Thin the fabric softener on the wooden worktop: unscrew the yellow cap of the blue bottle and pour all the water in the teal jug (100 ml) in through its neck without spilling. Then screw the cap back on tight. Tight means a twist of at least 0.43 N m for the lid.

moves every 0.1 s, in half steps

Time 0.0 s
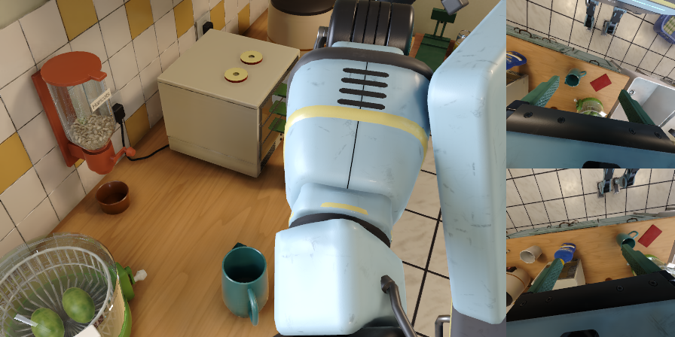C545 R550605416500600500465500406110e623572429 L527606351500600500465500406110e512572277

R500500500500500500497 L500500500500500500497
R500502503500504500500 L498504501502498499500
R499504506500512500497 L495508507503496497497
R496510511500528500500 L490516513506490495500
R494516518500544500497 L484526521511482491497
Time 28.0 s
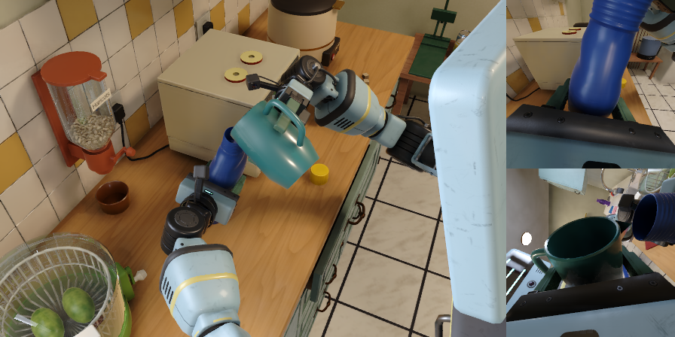C545 R504636405462503407459589519094e590675449 L485673431532522592590525463064e501657310

R496500501491502486500
R497498503490500488500
R497494503491500489500
R497494503491500489500
R498494501492500491500
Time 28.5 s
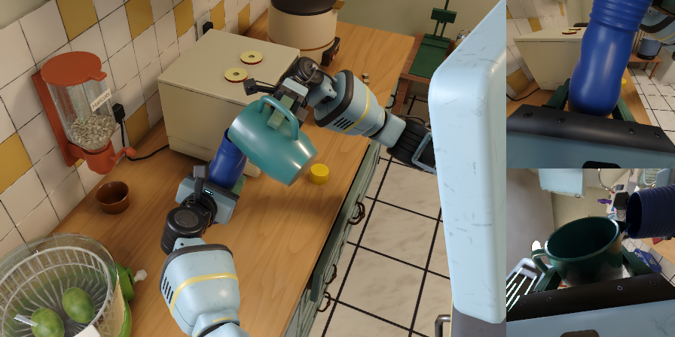C545 R503635406462499408470595512094e590674449 L485673431532522592590525463064e501657310

R498494501492500491500
R498494501494500492500
R498494501494500492500
R498494501493500495500
R498496501495500497500
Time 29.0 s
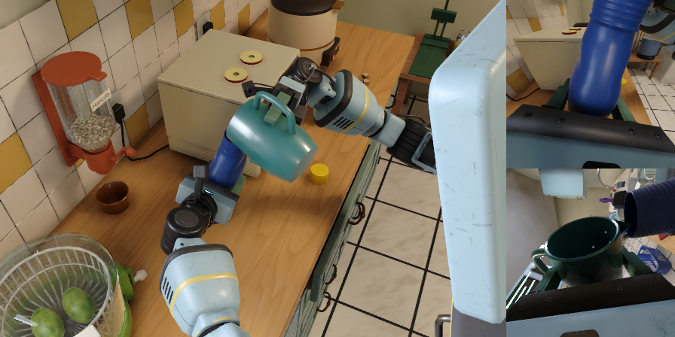C545 R503634406462497408476597506094e590674449 L485673431532522592590525463064e501657310

R500496500497500497500
R500496500497500497500
R500496500496500495500
hold
R500496500497500497500
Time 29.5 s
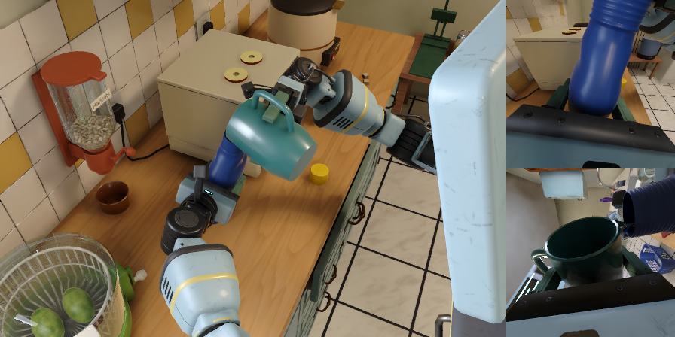C545 R502634406462496408479598504094e590674449 L485673431532522592590525463064e501657310

R500496500497500497500
R498496501496500495500
R498496501
R500496500496500498500
R500496500496500498500
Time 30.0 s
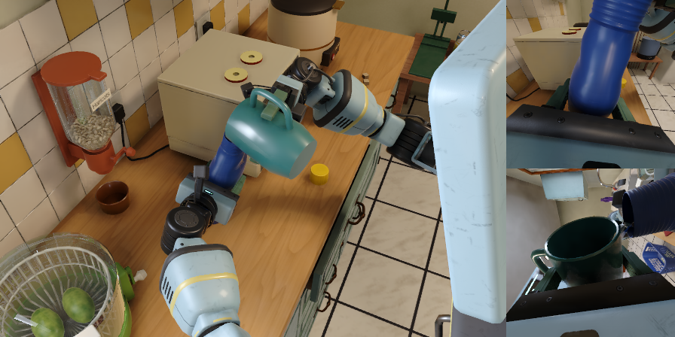C545 R502633406461495408482598502094e590674449 L485673431532522592590525463064e501657310

R500496500496500495500
R500494500496500495500
hold
R500496500497500497500
R498496501496500495500
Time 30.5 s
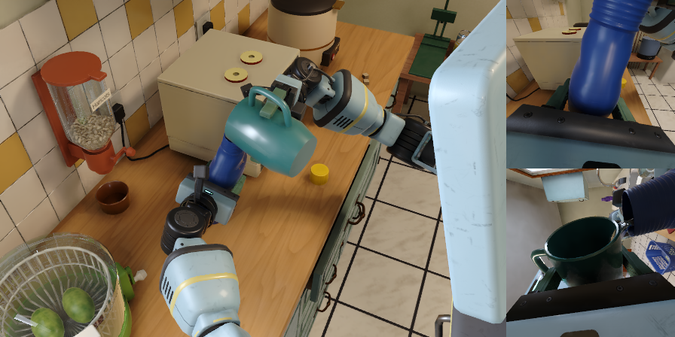C545 R502632407461493408485599499094e590674449 L485673431532522592590525463065e501657310

hold
R500496500497500497500
R499496498496500495500
R498496501
R498496501496500498500
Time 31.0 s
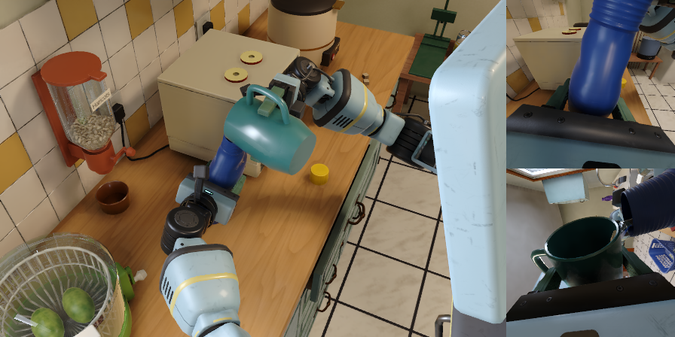C545 R502632407461492408488599497094e590673450 L485673431532522592590525463065e501657310

R498496501495500497500
R500498500496500495500
R500496500496500495500
R498496501496500495500
R498496501
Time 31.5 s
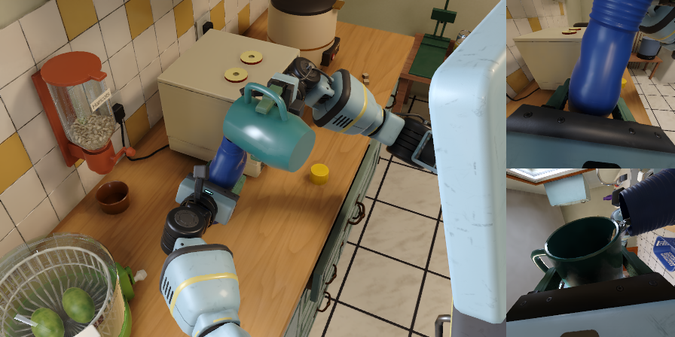C545 R501631407461491409491599494094e590673450 L485673431532523592590525463065e501657310

R500496500497500497500
R500496500496500495500
R498496501496500495500
R498496501496500495500
hold
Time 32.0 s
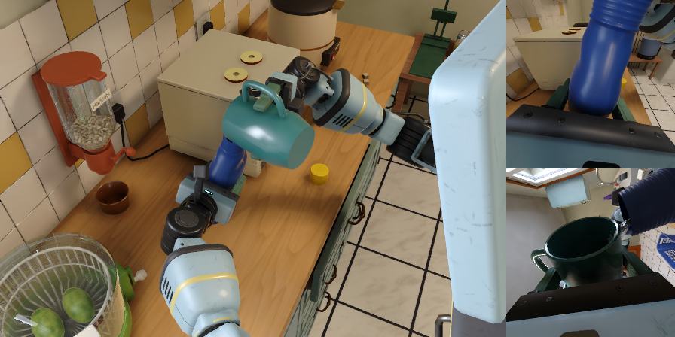C545 R501631408460490409495599491094e590673450 L485673431532523592590525463065e501657310

R500496500497500497500
R498496501496500495500
hold
R497496500496500498500
R499496498495500497500
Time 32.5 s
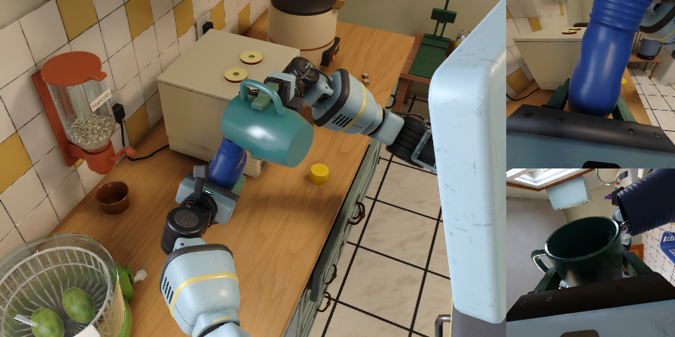C545 R500630408460488409498599488094e590673450 L485673431532523592590525463065e501657310

R500496500496500495500
R500496500497500497500
R498496501497500497500
R498496501496500495500
R498494501496500495500
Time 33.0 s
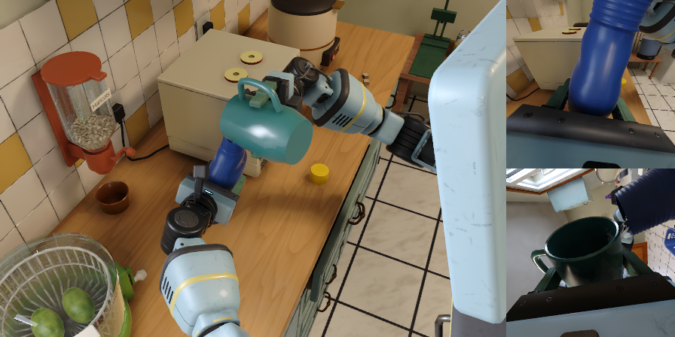C545 R500630408460488409501599486094e590673450 L485673431532523592590525463065e501657310

R498496501496500495500
R498496501495500494500
R497496503492500493500
R497494503492500493500
R495494504494500492500
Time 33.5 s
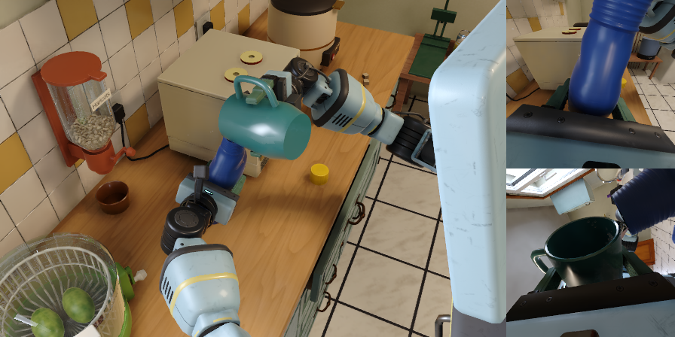C545 R499629409459485410507598480094e590673450 L485673431532523592590525463065e501657310

R495494504494500492500
R495494504494500492500
R495494504492500491500
R495494504494500492500
R497496503494500492500
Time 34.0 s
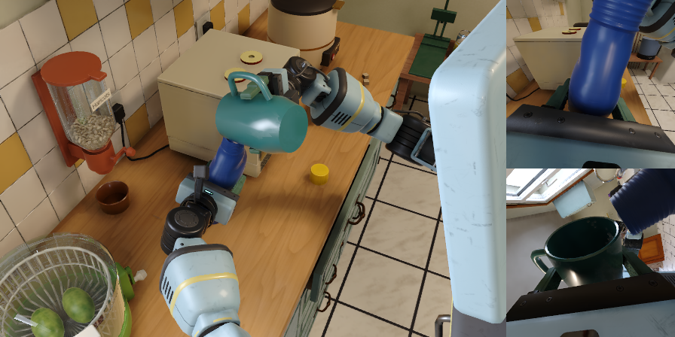C545 R498628410457483411514596475094e589672450 L485673431532523592590525463065e501657310

R497494503492500493500
R497494503492500493500
R497496503495500494500
hold
R500498500499500498500
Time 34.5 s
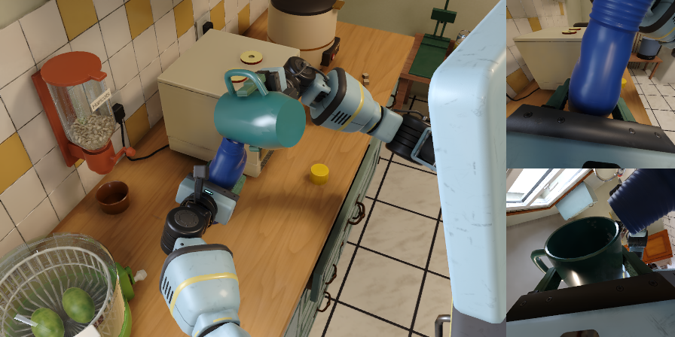C545 R497627411457481412519594471094e589671450 L485673431532523592590525463065e501657310

hold
hold
R500498497503500503500
R503500495508500509500
R508502494514500517500
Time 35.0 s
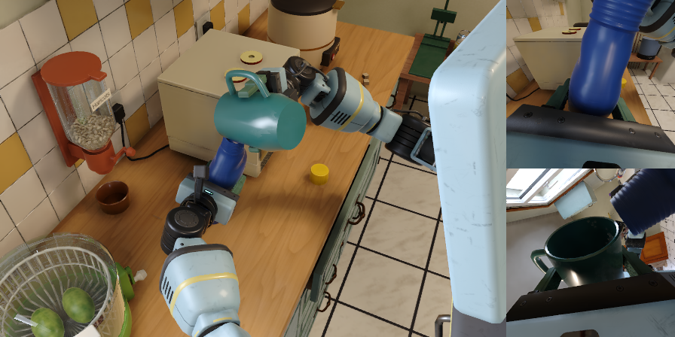C545 R497627410457483411515596474094e589671450 L485673431532523592590525463065e501657310

R512504490519500523500e493508495
R514506489521500526500
R513508487523500528500
R512506490523500528500
R512510490524500527500
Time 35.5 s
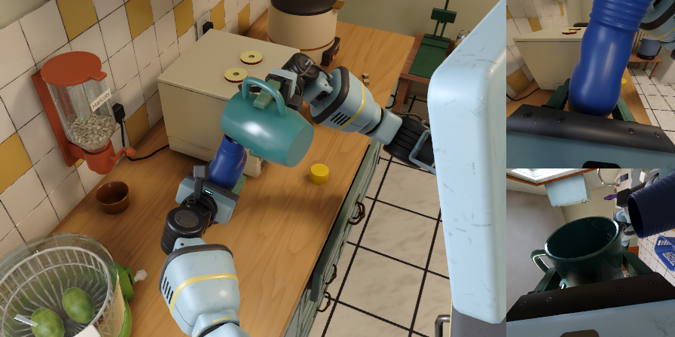C545 R501629408461492408489599495094e588673449 L485673431532523592590525463065e501657310

R512512490523500528500
R512512490523500528500
R512514490523500528500 L502500499
R513514487524500527500 L503500497499500498500
R514516486524500527500 L505500496496500495500
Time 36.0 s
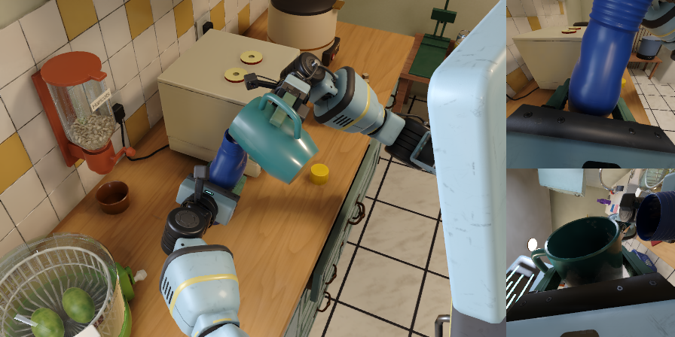C545 R504633405462503408464591518094e589674449 L486674430532523592590523463065e501657310

R517514486523500528500 L508500494495500494500
R522516482523500528500 L509500492492500491500
R526518479524500530500 L511500491491500489500e487490487
R530518476523500528500 L512500490491500489500e486488486
R528520475523504525500 L513502487491500489500
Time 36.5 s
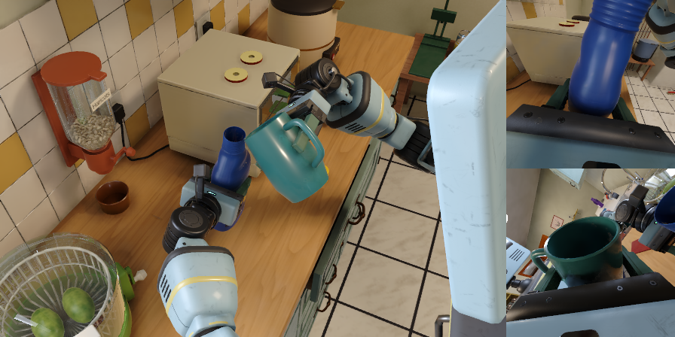C545 R511639399459513410441572537094e595676449 L488674428534527590592512462065e498655307

R524524475523508525500 L513500487491500489500
R519528479522512524500 L511502488491500489500
R512532483521518519500 L511502491492500491500
R506538485519522518500 L509500495494500492500
R504546486521524516500 L505500496496500495500
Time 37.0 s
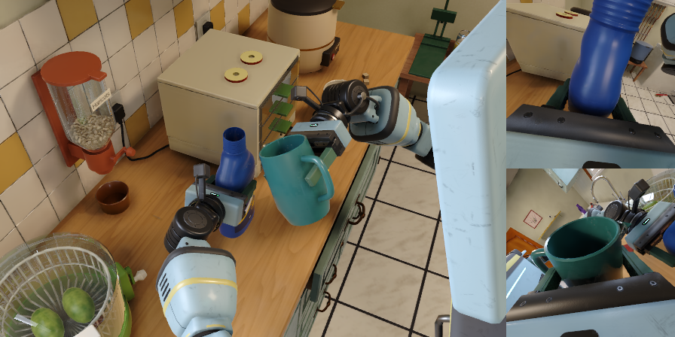C545 R514648394442521421437549559094e608678449 L491675426537530588592501461065e496654304

R504554489521526516500 L503500497
R504564489521526516500e560522479 L502498496499500498500
R503574487521526514500
R501584489522524511500 L500498500
R502588490522524511500
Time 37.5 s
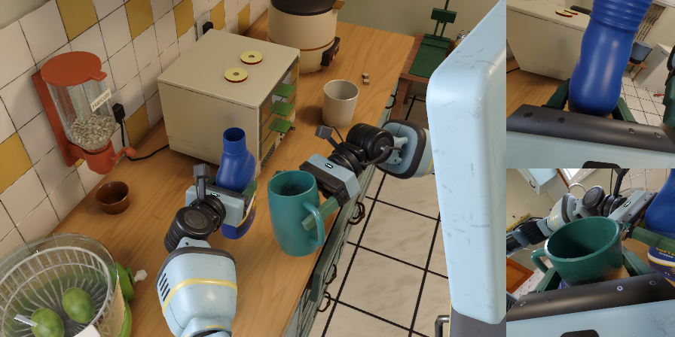C545 R515668391422526443448526582094e624684443 L492675426537531588592500461065e495654304

R502596490522524511500
R501600489522522508500
R497600490521520506500
R491596489521520506500
R476584486517518505500
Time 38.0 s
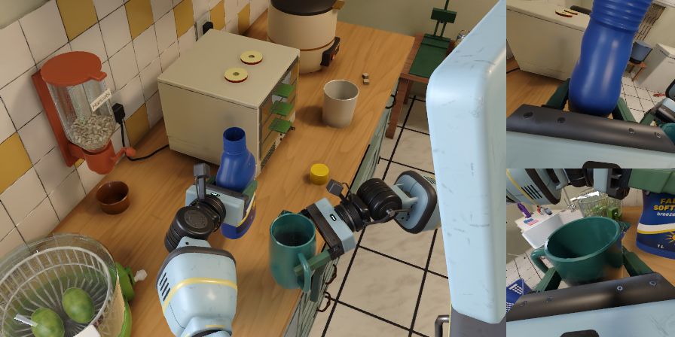C545 R514694388411529465465505593094e635698425 L492675426537531588592500461065e495654304

R454564481513512503500
R429542475507506502500
R415524474503502500500
R417516474
R433516477
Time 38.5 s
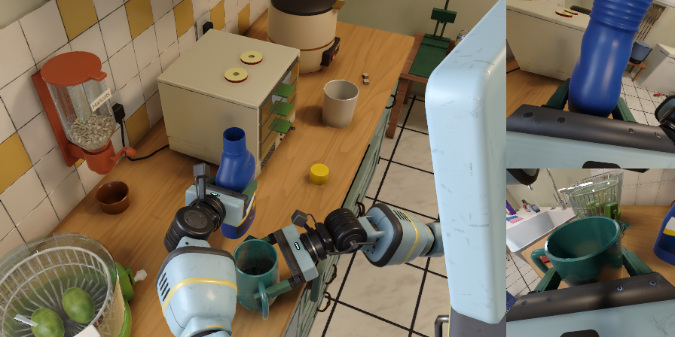C545 R496704382409529470469500595094e618712410 L491675426537531588592500461065e495654304

R462516487
R489514499
R501508502
R501504502500502500516
hold
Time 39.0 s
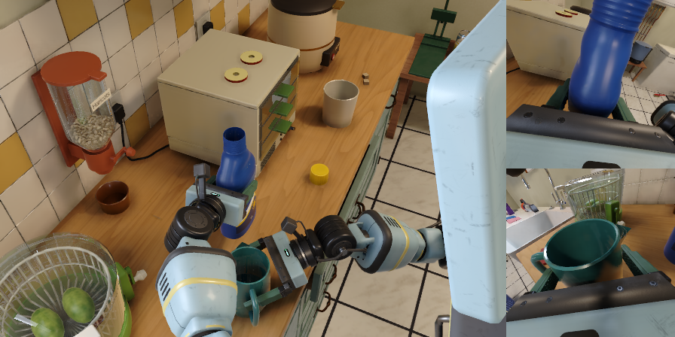C545 R491707381409529470469500595103e614713407 L492674426537531588592500461065e495654304

R500502500500500500500
hold
hold
hold
hold
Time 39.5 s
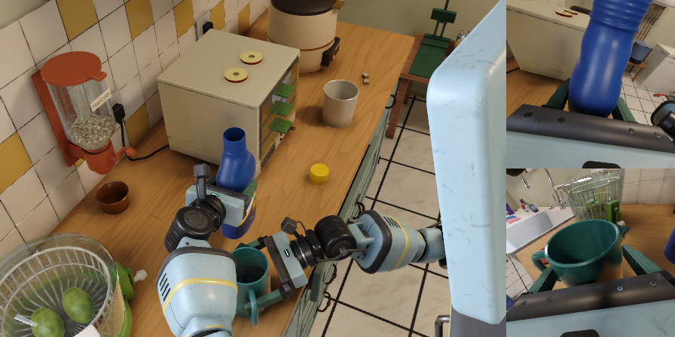C545 R491707381409529470469500595110e614713407 L492675426537531588592500461065e495654304

R510498502
R521494506
R538488513
R555484517
R563480521
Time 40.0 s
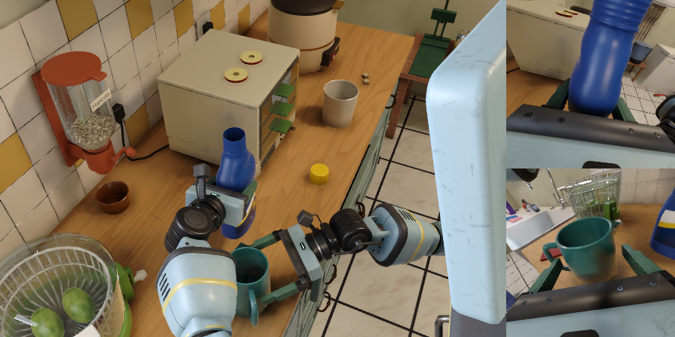C545 R500704384409529470469500595110e622711410 L492675426537531588592500461065e495654304

R566480524502500499496
R566482534509496495500
R568488546517492492496e562430576
R568494561527490486500e558404597
R569498573533486481496e552378605
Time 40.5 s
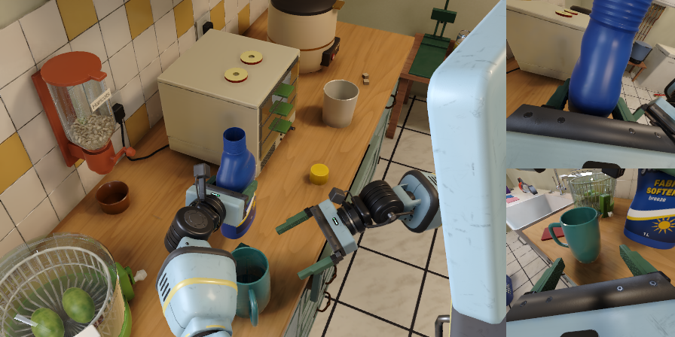C545 R519701396414541471463488592098e639695427 L492674426537531588592500461065e495654304

R567498577536484478500
R564500579536484478496
R560502580536482478500
R557504583537480475496
R551506582535478474500
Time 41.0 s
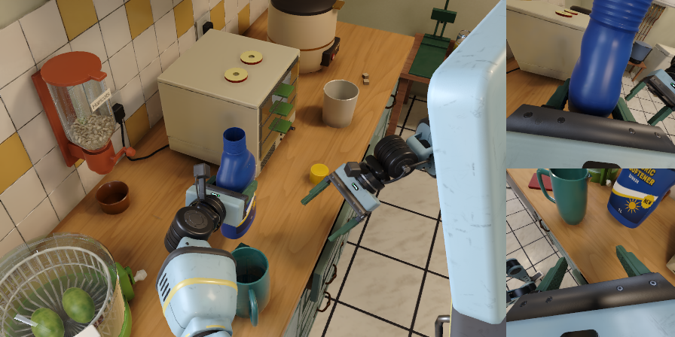C545 R536701418431567475443470576090e649661445 L492675426537531588592500461065e495654304

R546508586534476475496
R540510588534474475500
R535512588533472474496
R529514587531472472500
R524514586529472472496
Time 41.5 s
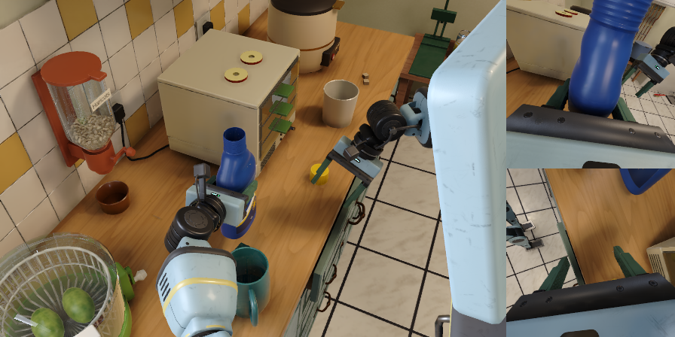C545 R545704441455588483419468548078e648653448 L492675426537531588592500461065e495654304

R515516585526470471500
R507518585523468471496
R501522584522466470500
R494522582520466468500
R493522578519468469500
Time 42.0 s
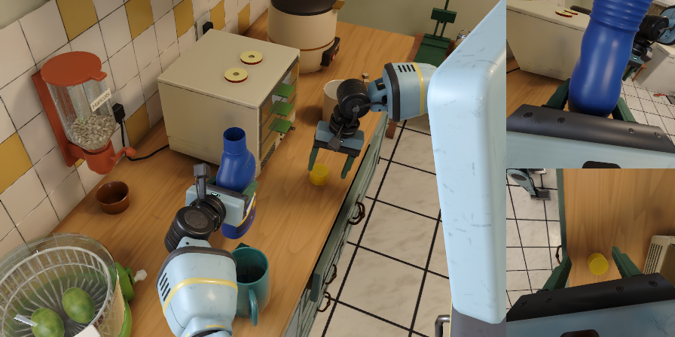C545 R546710463486599493402487515074e631639457 L492675426537531588592500461065e495654304

R491518572517470473500
R494514553512478480500
R496508534508486488497
R500504516505494493500
R501502507503498497500
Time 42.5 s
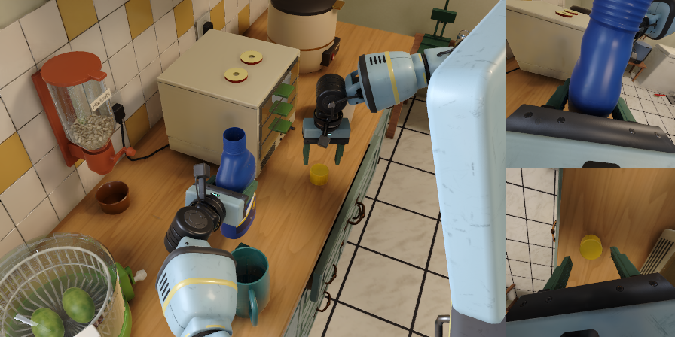C545 R545712474500600500400500499071e616629460 L491675426537531588592500461065e495654304

R500500503
hold
hold
hold
hold
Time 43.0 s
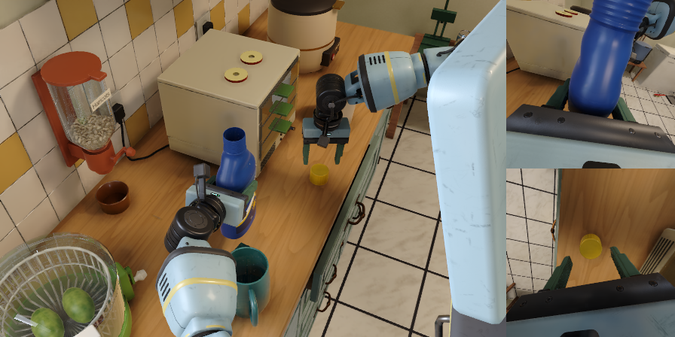C545 R545712474500600500400500499071e615629460 L492675426537531588592500461065e495654304

hold
R500516500e493508501
R497532500
R497544500
R498546501
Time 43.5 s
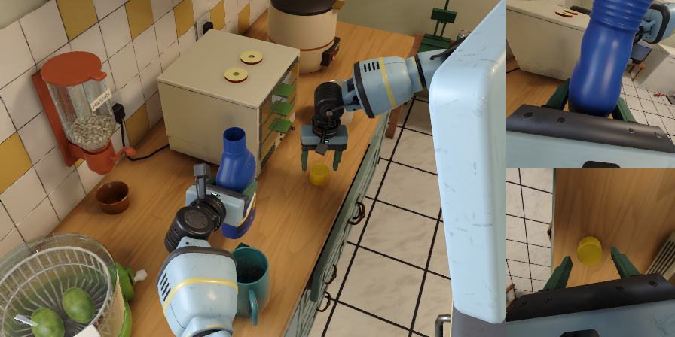C545 R544718474500600500400500499071e613630460 L492675426537531588592500461065e495654304

R500544500
R500538500500500500495e477496500
R500528500e484494500
R500516500e490498500
hold
